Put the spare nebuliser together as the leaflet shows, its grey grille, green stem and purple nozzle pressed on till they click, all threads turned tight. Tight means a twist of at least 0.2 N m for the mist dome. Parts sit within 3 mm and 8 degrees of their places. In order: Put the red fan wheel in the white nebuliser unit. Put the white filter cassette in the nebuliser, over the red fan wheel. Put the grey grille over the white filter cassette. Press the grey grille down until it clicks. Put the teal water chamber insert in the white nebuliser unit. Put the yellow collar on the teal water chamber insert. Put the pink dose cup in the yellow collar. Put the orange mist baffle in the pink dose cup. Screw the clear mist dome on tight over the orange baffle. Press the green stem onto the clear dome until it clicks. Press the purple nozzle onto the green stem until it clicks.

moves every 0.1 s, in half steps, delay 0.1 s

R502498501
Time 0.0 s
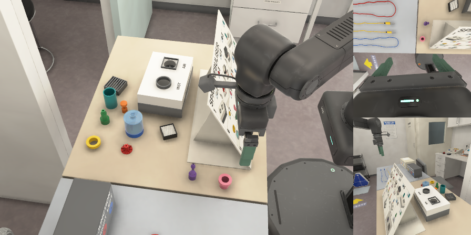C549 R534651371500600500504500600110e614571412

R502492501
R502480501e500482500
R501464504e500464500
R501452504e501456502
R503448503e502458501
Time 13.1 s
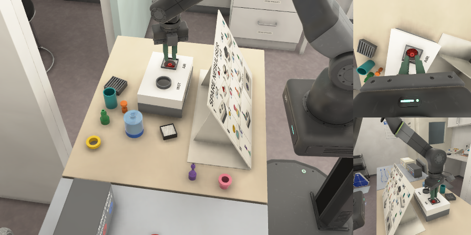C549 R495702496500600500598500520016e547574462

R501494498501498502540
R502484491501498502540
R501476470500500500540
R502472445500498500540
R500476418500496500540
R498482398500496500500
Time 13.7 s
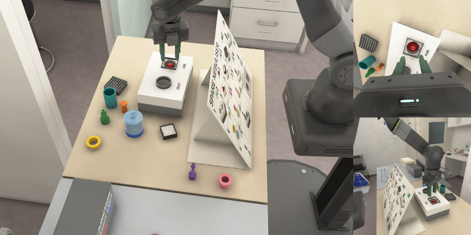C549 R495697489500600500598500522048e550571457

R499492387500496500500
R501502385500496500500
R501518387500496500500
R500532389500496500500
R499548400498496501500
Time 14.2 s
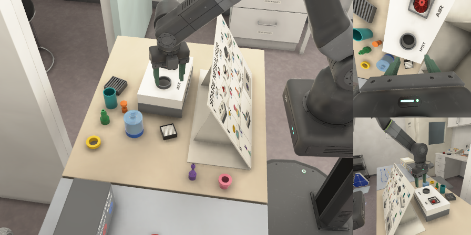C549 R495697459500600501597500525066e551567441

R501568412498496501500
R501576433498496501500
R502576460
R502564480
R502542493
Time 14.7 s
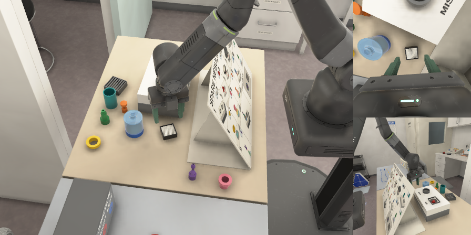C549 R494715438500600500596500529066e541577428

R501522498500500500500
hold
hold
hold
hold
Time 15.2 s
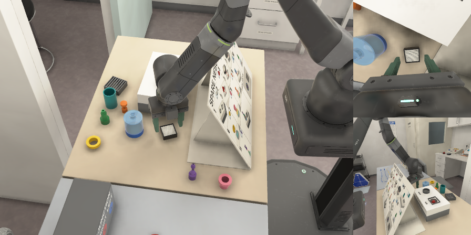C549 R494722437500600500596500529066e537581427

hold
R501498504
hold
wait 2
R502504499
R502510499
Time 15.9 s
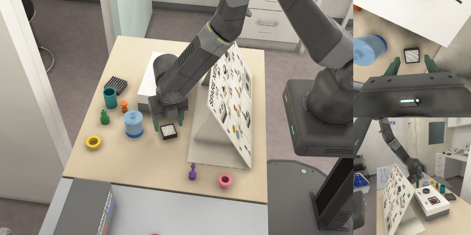C549 R494722437500600500596500529066e537581427

R502518499
R502524499
R502520499
R502514499500498500476
hold
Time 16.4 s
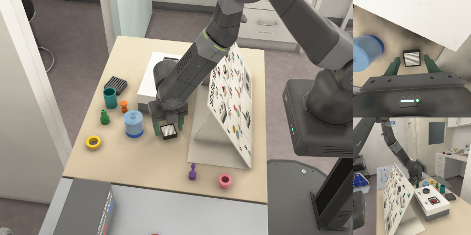C549 R494727437500600500596500529066e534585427

hold
hold
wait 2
R501500502500500500496
hold
R502498499
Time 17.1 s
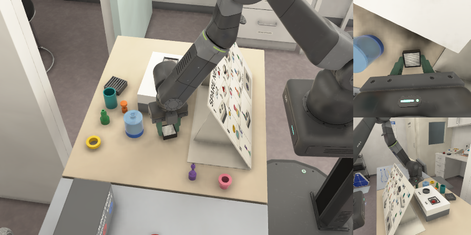C549 R494728437500600500596500529045e533586427

hold
hold
R502484501
R502466501
R501436504501502502500
R500408508
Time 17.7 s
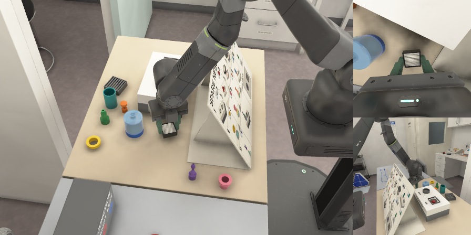C549 R494724437500600500596500529045e535583427

R502392529500506500500
R504390553499512498500
R504410582499520498500
R503436606500526500500
R501462621500530500500
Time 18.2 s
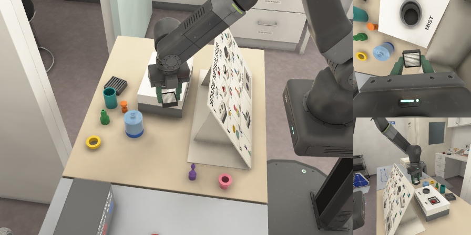C549 R495698449500600500598500520045e552567436

R503482629500530500500
R504498630502530499500
R505510626502530499500
R504526610502528499500
R504540589502522501500
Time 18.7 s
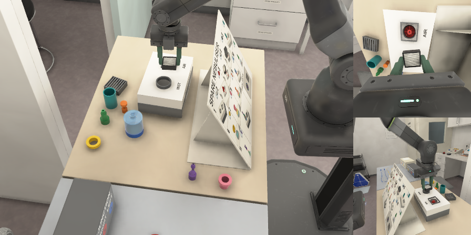C549 R495693483500600499600500491045e552568454

R502540549502512501500
R501532516
R501518502
hold
hold
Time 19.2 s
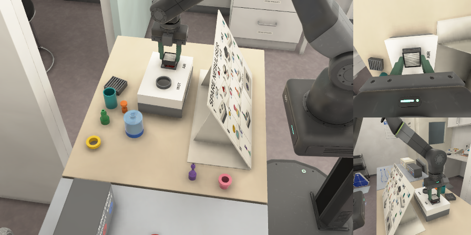C549 R495702496500600500598500481045e546574462

hold
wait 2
R501498498
R503498495
hold
hold
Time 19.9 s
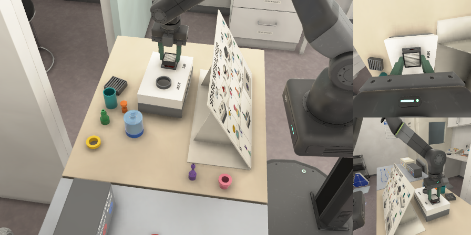C549 R495703496500600500598500481045e546574462

hold
R502498499506502492500
R502500501510502484500
R502504499509500487500
R501504498
R499502496
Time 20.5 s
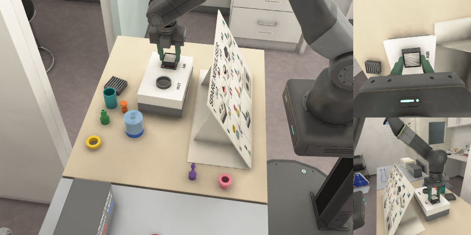C549 R495703496508600505598493480045e544576460

R497500497499500502500
R499502498495500510500
R502504499491500517500
R502502499491502513500
hold
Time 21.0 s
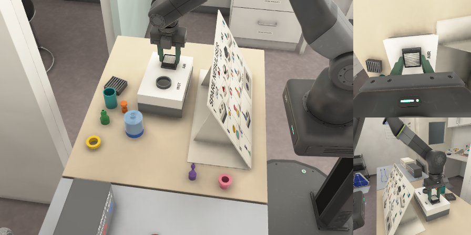C549 R495704496502600502598499480045e545576461

R500498500500500500500
hold
hold
R501504498
R501508498500500500513
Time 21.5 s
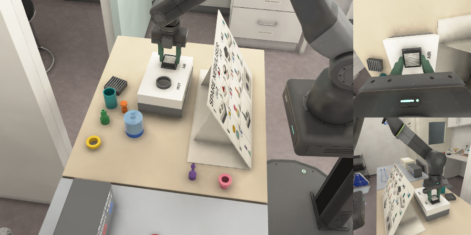C549 R495704496500600500598500480045e545575462

hold
hold
hold
hold
hold
R502496499501500502522
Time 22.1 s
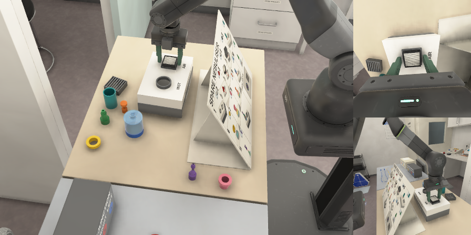C549 R495706496500600500598500480058e545576462

R502486499
R498472499
R477460494500504500500
R452456492500508500500
R419472487500512500500
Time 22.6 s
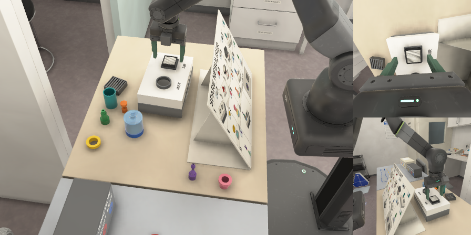C549 R493700495500600500598500479080e547574461

R394494482500516500500
R385516480500518500500
R387532480500518500500
R394550482500516500500
R406564485501514502500
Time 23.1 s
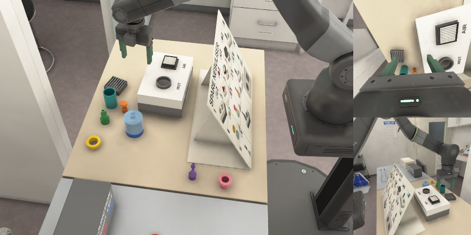C549 R465700491501600500593499464080e533588458

R430572490501512502500
R456572492501508502500
R480556496
R495534497
R500514500
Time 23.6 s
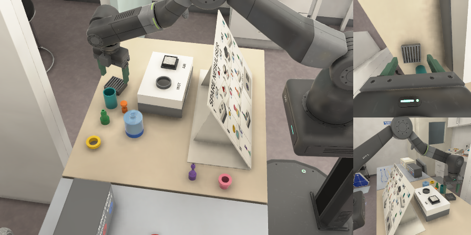C549 R447719488501600500590499456080e519610458

hold
hold
hold
hold
R502504499
R502512499
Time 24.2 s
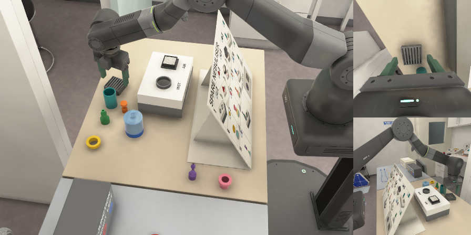C549 R447721488500600500590500456080e519611458

R502522499
R502528499
R502524499
R502516499500500500475
R502506499
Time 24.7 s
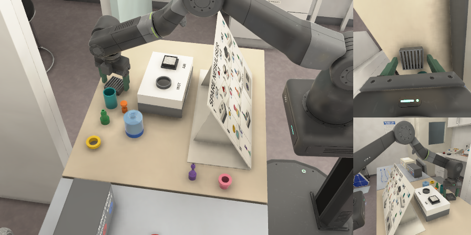C549 R447727488500600500590500456080e517615458

hold
hold
hold
hold
R502498499500500500496
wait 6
R501484498
R504464499500498500500
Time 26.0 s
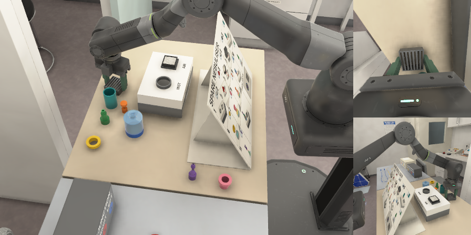C549 R447728489500600500590500456059e517616458

R513434500500488500500
R526412505500474500500
R550402506500448500500
R572408510500426500500
R581426511500414500500
